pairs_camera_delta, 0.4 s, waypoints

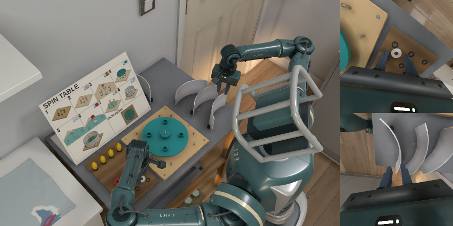R 227 -98 1500, -2 60 80, -91 -35 24, 24. L -112 250 1376, -2 60 80, -45 71 -55, 41. Base. Camera 1282, 2 -60 -80

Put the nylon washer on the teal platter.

R: position x=+0 y=+0 z=+0 | L: position x=+0 y=+8 z=+10 rotation rx=-0.1 ry=+0.0 rz=+0.0 | base forward=+0 left=+0 turn_left=+0.0
